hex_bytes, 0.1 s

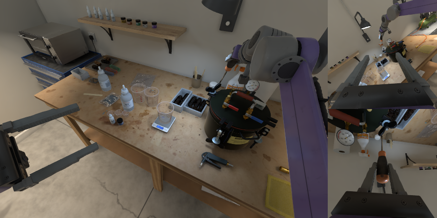R 279 276 540, 12 58 81, -96 -14 25, 33. L -160 224 166, 78 10 62, 54 40 -74, 80. Camera 695, 0 72 70, 100 0 0

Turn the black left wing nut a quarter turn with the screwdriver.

7D6815885800800800FFF800800800800800800000
